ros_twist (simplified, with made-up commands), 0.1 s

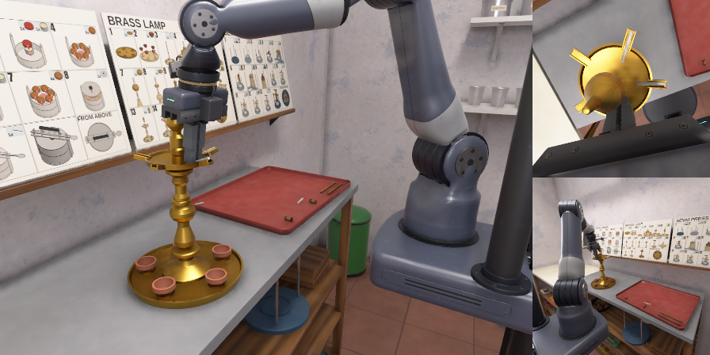R 445 352 258, 17 0 -99, -6 -100 -1, 5. Base. Camera 1 829 427, 49 -81 -31, -85 -52 0

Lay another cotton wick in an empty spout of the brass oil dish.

twist: {linear: {x: 0.000, y: 0.000, z: 0.000}, angular: {x: 0.00, y: 0.00, z: 0.00}}
gripper: {position: 0.000}
cmd_vel: {linear: {x: 0.000, y: 0.000}, angular: {z: 0.00}}
